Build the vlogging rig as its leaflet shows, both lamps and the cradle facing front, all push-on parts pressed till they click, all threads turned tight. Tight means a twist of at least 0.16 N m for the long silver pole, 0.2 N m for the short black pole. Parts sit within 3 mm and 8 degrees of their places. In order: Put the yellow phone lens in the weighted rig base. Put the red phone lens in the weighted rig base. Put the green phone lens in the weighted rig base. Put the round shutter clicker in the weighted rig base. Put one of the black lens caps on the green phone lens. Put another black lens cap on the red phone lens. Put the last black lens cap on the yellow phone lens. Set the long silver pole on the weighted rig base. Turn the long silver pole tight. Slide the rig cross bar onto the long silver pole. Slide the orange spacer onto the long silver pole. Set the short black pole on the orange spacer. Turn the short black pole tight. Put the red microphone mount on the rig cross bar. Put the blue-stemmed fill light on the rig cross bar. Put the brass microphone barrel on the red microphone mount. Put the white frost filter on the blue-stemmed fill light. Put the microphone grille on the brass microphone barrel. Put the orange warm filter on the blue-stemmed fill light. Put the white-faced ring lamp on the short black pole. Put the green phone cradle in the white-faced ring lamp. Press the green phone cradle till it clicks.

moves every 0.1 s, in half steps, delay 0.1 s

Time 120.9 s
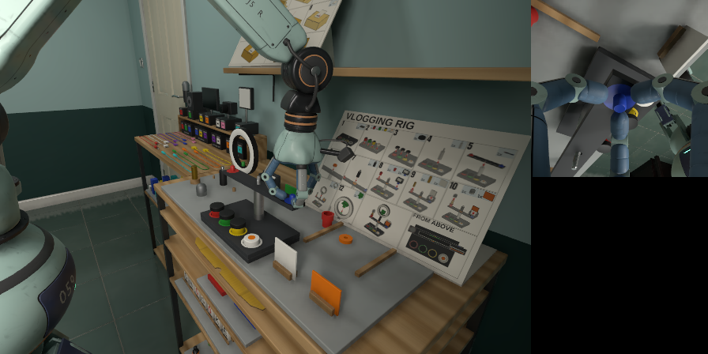C521 R511559381495600502421497439025t500480632i518510632m482510632e447444362

R503464500t500498500i502501500m499501500
R514444502499490498500
R530434502499480498500t500495500i504503500m496503500
R548456500499474498500i503502500
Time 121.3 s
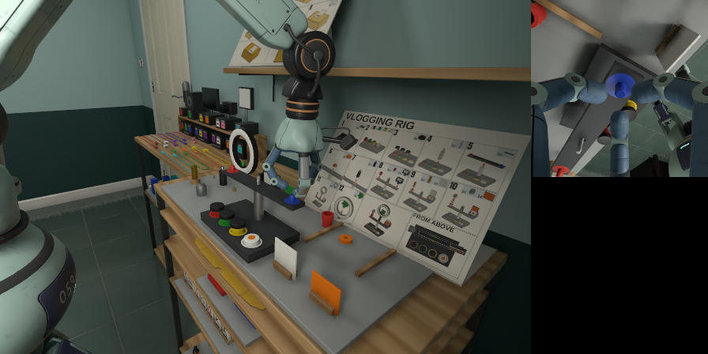C521 R514550381495600501424497435028t500478632i519511633m481511632e444442362

R562488498500468497500t500495500i504503500m495503500
R569518497500466497500i503502500
R570538499500466497500t500496500i504502500m496502500
R565560503500466497500
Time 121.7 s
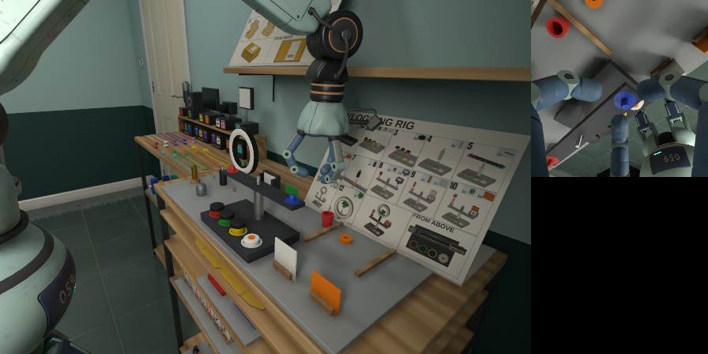C521 R527549380496600500441498419038t500473632i523513633m477514632e454452363

R561572506499468496500i502501500
R553582510499472496500
R544586514500474497500
R530586520500480497500
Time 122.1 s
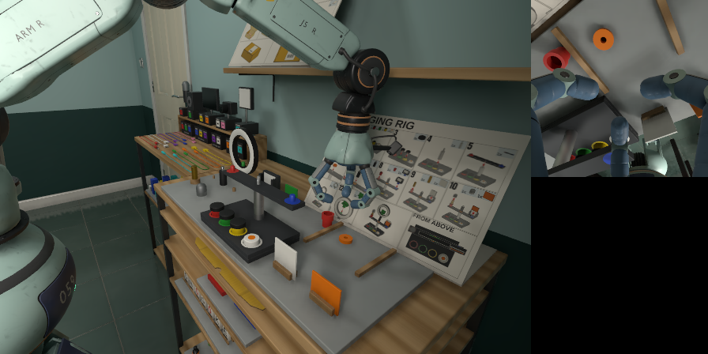C521 R540565382498600500462499408043t500471632i525515633m475515632e465468365

R519576521499486496500
R507558519500492497500
R502542516
R500530513
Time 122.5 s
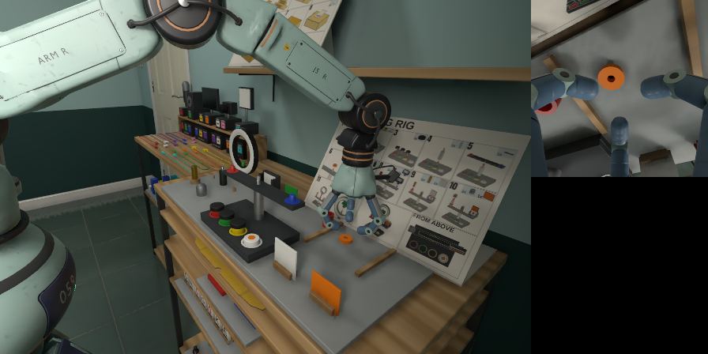C521 R543580386499600499471499404043t500471632i526515633m475515632e469478368

R499520508
R498510504
hold
hold
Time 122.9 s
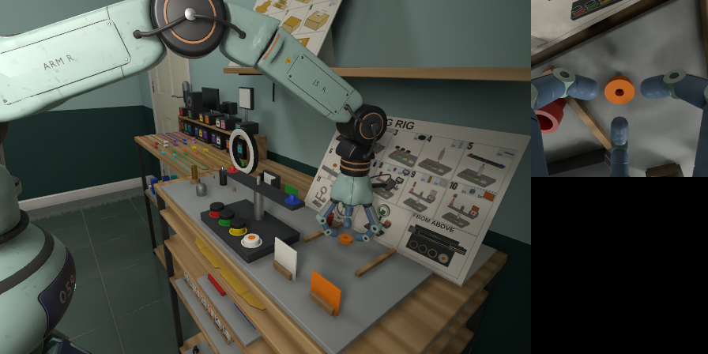C521 R543583388499600500470499404043t500471632i526515633m475515632e470479368

hold
R500510500500498500500
R500520500t500506501i495498500m504497500
R500522500
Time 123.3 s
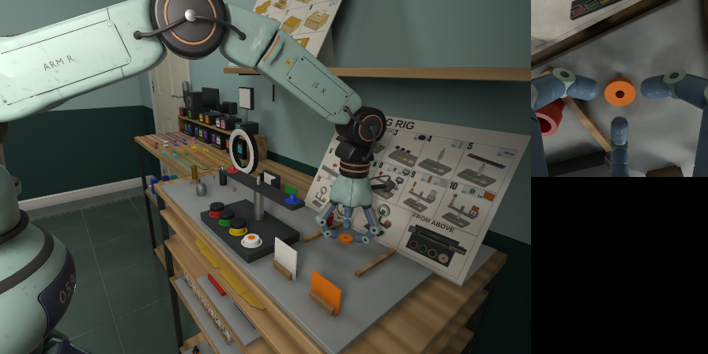C521 R543586388499600500471499404041t500472632i525514633m475514632e470480368

R500514500502500499500i496497500
R500508500t500503500i496497500m504498500
Rt500503500i496497500m504498500
Ri496497500m504498500
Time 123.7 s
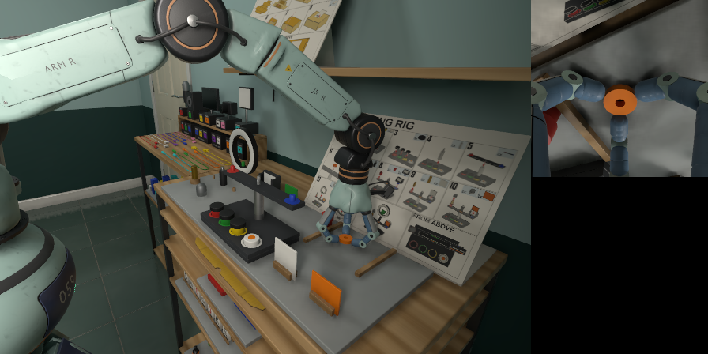C521 R543587388500600500471500404030t500477633i520511633m480511632e470481368

Rt500503500i496497500m504498500
Rt500504500i498499500m502499500
Rt500502498i496498498m504498498
Rt500506495i489494493m510494493
Rt500511492i483490488m516490488
